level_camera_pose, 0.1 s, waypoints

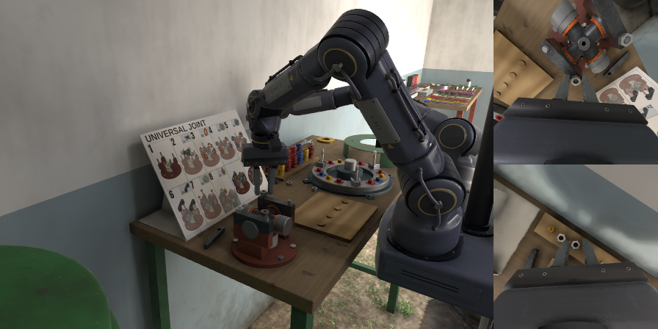R 20 480 1407, -47 88 -2, -5 0 100, 26. L 47 389 902, 0 100 0, -99 0 -14, 24. Base. Camera 1375, 0 34 94, 100 -1 0
R505620602453588498495500600026 L512597476500600500401500486024 B500500500

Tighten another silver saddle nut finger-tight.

L512597475500600500401500486010
